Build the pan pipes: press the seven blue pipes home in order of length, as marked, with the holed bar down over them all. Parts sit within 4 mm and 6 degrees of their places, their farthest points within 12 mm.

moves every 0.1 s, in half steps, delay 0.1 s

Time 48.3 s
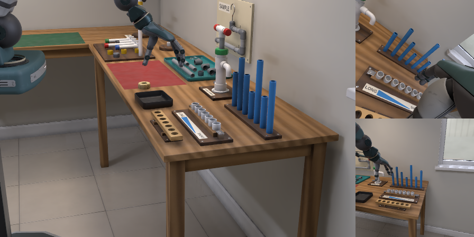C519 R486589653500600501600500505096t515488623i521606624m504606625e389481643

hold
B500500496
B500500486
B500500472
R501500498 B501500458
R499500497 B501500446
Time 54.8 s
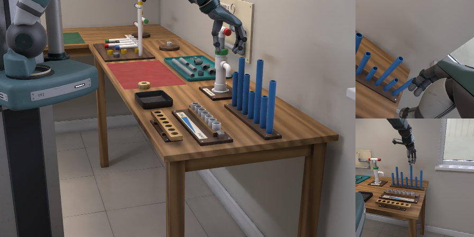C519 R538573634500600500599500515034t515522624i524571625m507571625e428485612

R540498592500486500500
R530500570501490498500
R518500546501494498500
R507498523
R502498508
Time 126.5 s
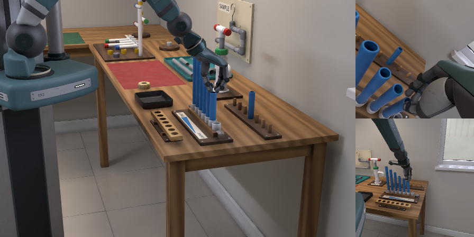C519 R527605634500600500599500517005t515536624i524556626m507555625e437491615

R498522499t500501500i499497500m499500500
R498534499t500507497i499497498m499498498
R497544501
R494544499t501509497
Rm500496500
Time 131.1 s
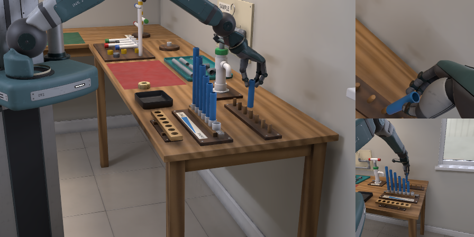C519 R561607662500600500596499528014t516532624i524561625m506561625e459516628

R454474411505522503500
R454492403511530505500t501514496i499493498
R461500418510528504500t501516495i499492498m499492497
R469502436507522504500t501518494i499491497m499491496
R472502446507518504500t501515495i499492497m500492497
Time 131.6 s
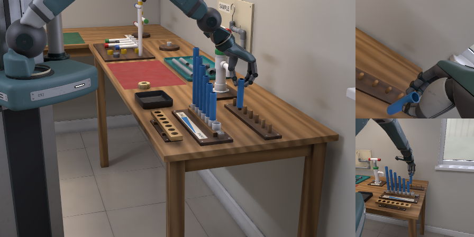C519 R549602640499600508600500507013t515532624i524560626m506560625e450501618

R470500446508518502500t500512497i499494498m500494498
R453500436510524504500
R437502431511528505500
R437512445511522502500t501513496i498494498m500493497
R448522466506516501500t501515495i498493497m500492496
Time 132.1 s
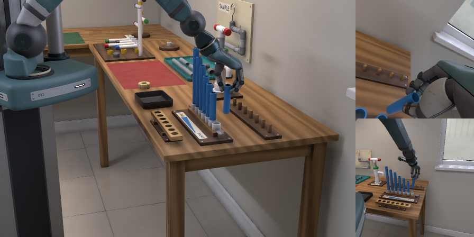C519 R536603625499599517599503485014t515532624i525560625m506561626e442494612

R470528484i498492497
R488528493
Rt502516495
R498504499500500500500
hold
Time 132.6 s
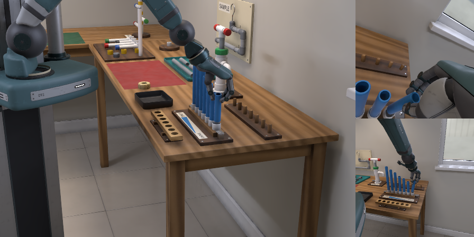C519 R530609622500598519598504481013t515532624i524560625m506560625e441493610

R500500500
Rt501512496i499495498m500494497
R498504499
R494508499
R497512501496494500500m500494498
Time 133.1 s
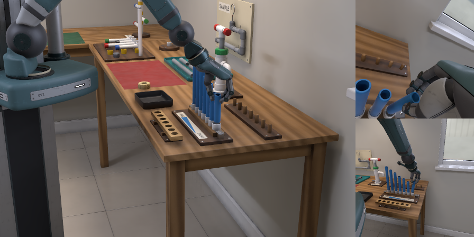C519 R530610622500598519598504481014t515532624i524560625m506560625e441493610

R501512506491486499500
R503508511488482500500
R500506512487480499500
R499506513488478497500
R499504513488480497500
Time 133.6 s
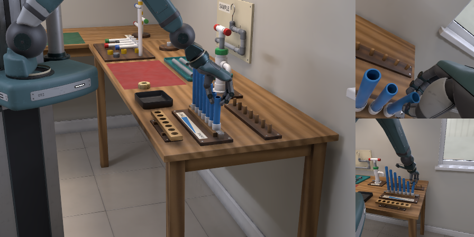C519 R530612623499600509600502495014t515532624i524560625m507561625e443494611

R499502506494488499500
R499500502
R500500500500500500500
hold
R499500502500498500500
R499504506494492499500
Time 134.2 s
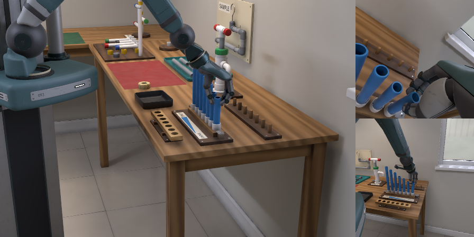C519 R530613625499600505600501503014t515532624i524560625m507561625e443494612

R501510510490484496500t500509498i499496499m500495498
Rt500503499i500499499m500498499
Rt500499500i500501500m500501500
Rt500497500i500503500m500503500
Rt500496500i500504500m500504500
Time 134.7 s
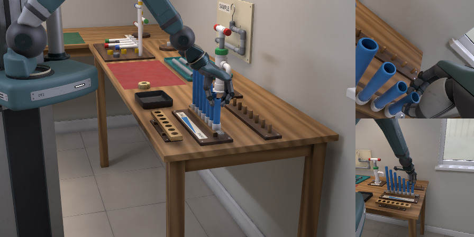C519 R530614626500600500599500510016t515531624i524561625m507561625e444495613

Rt500497500
Rm500503500
Ri500502500
R500498500
R500490500
R498480499t500505500i499497501m500495500
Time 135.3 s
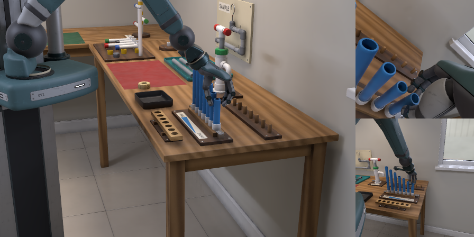C519 R530614626500600500599500510024t515527624i524566625m507566625e444495613

R498472499
R500470500t500505500i500496500m500495500
R500482500t500504500i500494500m500495500
Rt500504500i500494500m500495500
R500502500t500504500i500495500m500495500
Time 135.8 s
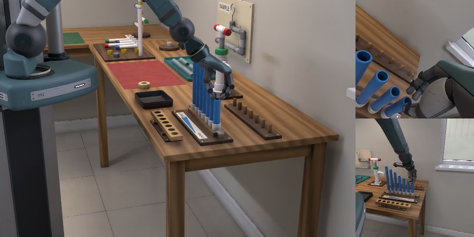C519 R530608626500600500599500510014t515532624i524562625m507561625e440492612

R500508500t500504500i500494500m500495500
R500514500t500504500i500494500m500495500
R498522499t500504500i500494500m500496501
R497532501t500504499i499498499m500501500
R497544501t501508497i499498498m499500500
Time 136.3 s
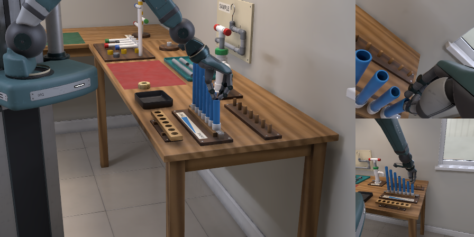C519 R530609626501600500599499510003t515535625i524553626m507552624e441493612

R493544500t501509497
Rt501509497i500498499m500497500
Rt502510497
R496542500500500504500
Rt502512496i499497498m499496499
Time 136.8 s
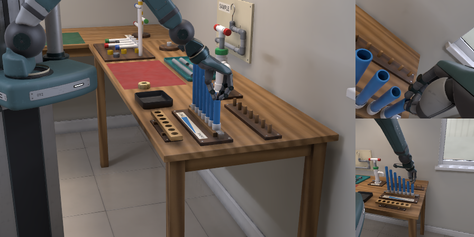C519 R530609626502600500599498510002t515536624i524552625m507554623e442493613

R496540500t502513496m499495499
R496526500t502514495i499496498
R492508498i499496499
R469486490t502506498i500503501m500502501
R442470481500502500500t501489501i501517502m500515502
R416472472500504500500t499472503i500519501m500524502
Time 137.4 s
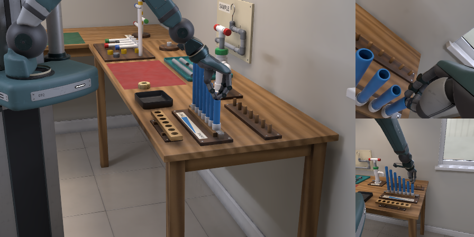C519 R528608625500600500599500510000t516543622i524554625m506552623e439491612

R401490470502506501500t499473502i500523500m500523501
R397508484503506502500
R399518504506504501500
R414530537506498501500
R437540565505490503500
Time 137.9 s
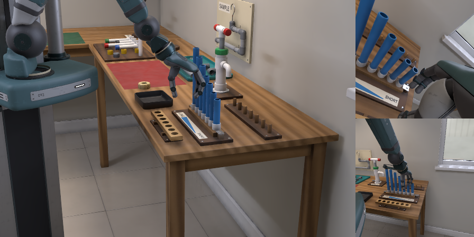C519 R502606621501600502600499506050t515515624i524579625m506580625e422482610

R455546585507486504500
R461548594508484502500
R462548596508482502500
R462548596508482502500
R467548592509484501500
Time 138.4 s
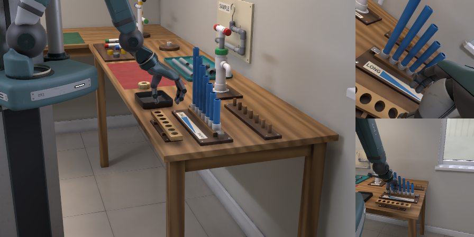C519 R489618643498600508598500519051t515513624i524580625m506580625e428485619

R469546584507486500500
R478540559504488500500
R488534535502492501500
R494520517
hold
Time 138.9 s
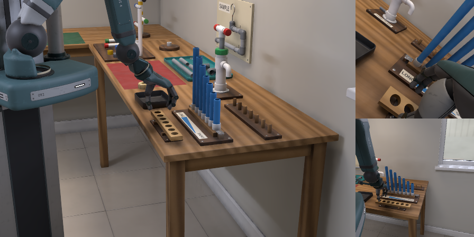C519 R482630660496599512595500530051t515513624i524580625m506580625e436493631

hold
hold
R499506502
R497512501
R497516501
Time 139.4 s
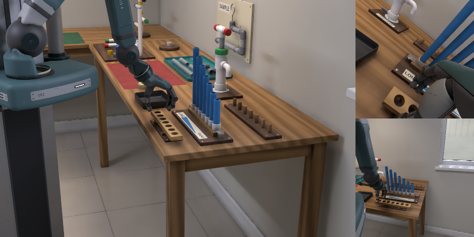C519 R482631661496599512595500531051t515513624i524580625m506580625e437494632

R497518501t500506500i500495500m500495500
R499520502
R501520503i500495500m500495500
R499516502t500504500i500495500m500495500
R499508502t500504500i500495500m500495500
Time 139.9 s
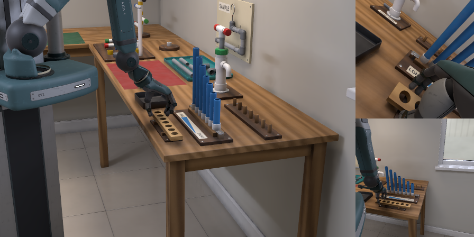C519 R481636662496599512595500531042t515518624i524575625m506575625e441498634

Ri500495500m500495500
R498502499t500499500i500495500m500495500
Rt501506499i500497499m500497499
R500498500t502519496i499492498m500492497
R500488500t503532490i498488496m500488494
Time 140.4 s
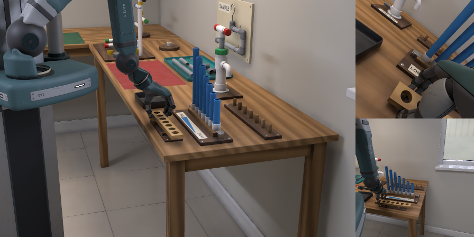C519 R481637662496599512595500531035t515519624i524569625m506570626e442499635

R500474500t503534489i498485496m500486494
R500454500t503534488i498483495m499484494
R503436499t503533489
R506418501
R510406504
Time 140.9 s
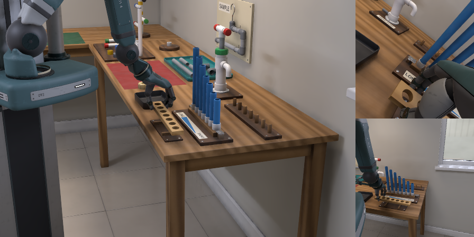C519 R482628662496599513595500531032t515523624i524569625m506570625e434492631

R512400503
R512398503
R512398503
R514396504
R519398507
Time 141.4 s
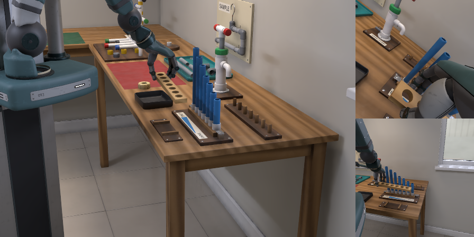C519 R485601663496599512595500531032t515523624i524569625m506570625e412479619

R530404509498500499500
R547418515
R566434522498500499500
R582462527
R587488527498500499500
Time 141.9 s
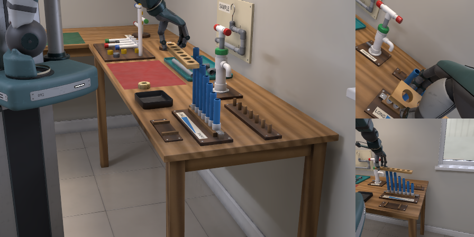C519 R495576667496599511595500531032t515523624i524569625m506570625e405477614

R575500523498500499500
R560504518
R539508512
R525512506
hold
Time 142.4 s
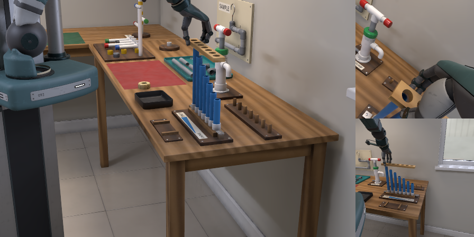C519 R513576673496599510595501530032t515523624i524569625m506570625e419482621

R503502499
R499500497498498499500
hold
hold
hold
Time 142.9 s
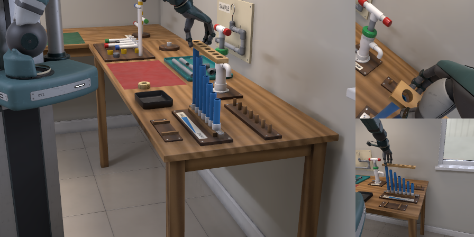C519 R515577673497600509595500531032t515523624i524569625m506570625e420483622

hold
R500502500502502501500
R500506500
R500506500
R500506500
R500508500
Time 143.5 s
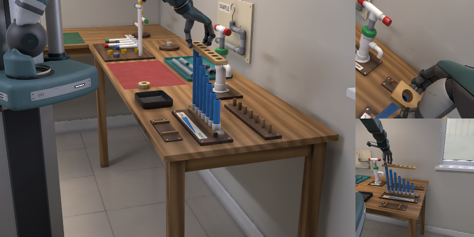C519 R515578673497599510595500530032t515523624i524569625m506570625e421483622

R499510497
R499516497
R500522500
R500526500
R501526498
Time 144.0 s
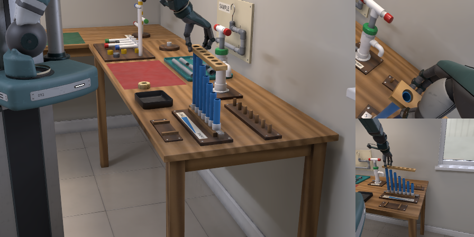C519 R515582673497599510595500530032t514523624i524569625m506570625e422484623

R501526498
R501524498
R501516498
hold
hold
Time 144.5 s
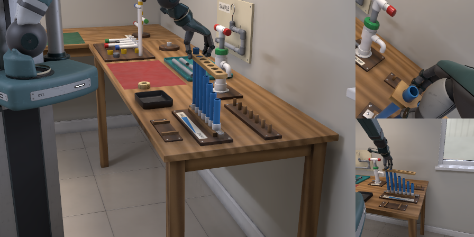C519 R515588673496599510595500530032t514523624i524569625m506570625e425485624

Rt505533489
R501500498500502500500
R501504498
R500508500502502501500
R500514500
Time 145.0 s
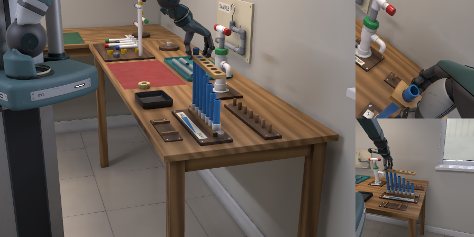C519 R515588673496599511596500529032t515523624i524569625m506570625e425485624

R501520498
R501524498
R500524500
R500524500
R500524500
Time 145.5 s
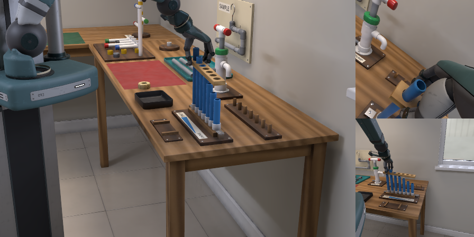C519 R515594673496599511596501529032t515523624i524569625m506570625e428487625

R500524500
R500522500
R500516500
hold
hold
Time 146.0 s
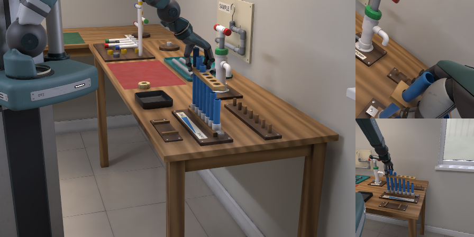C519 R515599673496599511596501529032t515523624i524569625m506570625e430488627

hold
Rt502517496i499492498m500492497
Rt499500500i500499500m500499500
Rt500498500i500502500m500502500
Rt500496500i500504500m500504500
Rt501495500i500506500m500506500
Rt501496500i500505500
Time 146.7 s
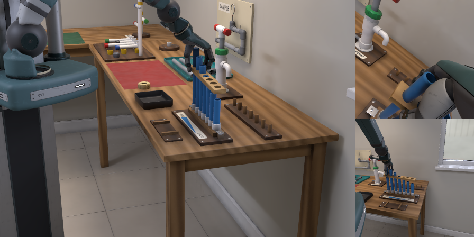C519 R515599673496599511596501529037t514520624i524572625m506572625e430488627

Rt500499500i500502500m500502500
Rt500501500
R500498500501500498500
R500496500499498497500
R500488500498494496500
